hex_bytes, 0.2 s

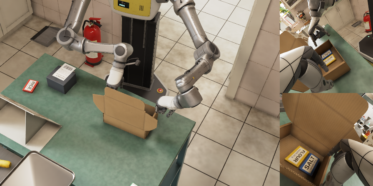R -48 1430 1231, 4 100 -2, -41 0 -91, 68, tips 9 -6 134, 17 108 136, 7 47 80, -11 43 72. L 183 1397 1093, -3 100 3, 90 4 -43, 14, tips 15 -29 134, 17 -71 135, 7 -47 81, -11 -44 71. Base. Camera 2362, 4 75 66, 100 -5 0

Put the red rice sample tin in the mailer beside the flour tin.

5E17A27D48058577D55848008008008008008008008008008008008008017FC7FD800800800DC8800800800800800800800800800800800800800800800
